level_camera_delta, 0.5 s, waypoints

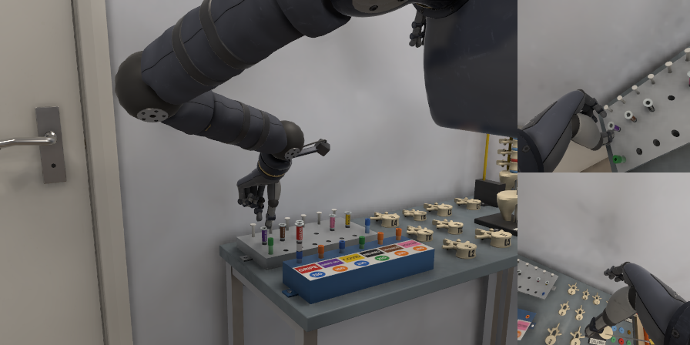R 375 -71 1022, 0 100 0, -31 0 95, 96, tips 15 -12 123, 21 106 124, 4 106 125, -13 107 122, -28 104 102. L 6 307 954, -3 100 6, 46 6 -89, 16, tips 15 -25 125, 15 -68 126, 7 -43 74, -10 -40 66, -21 -39 59. Camera 367, 0 21 98, 100 2 0

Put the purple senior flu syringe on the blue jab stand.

R500500500 L500532500500500500493t500495500i500505500m500500500r500500500l500500500
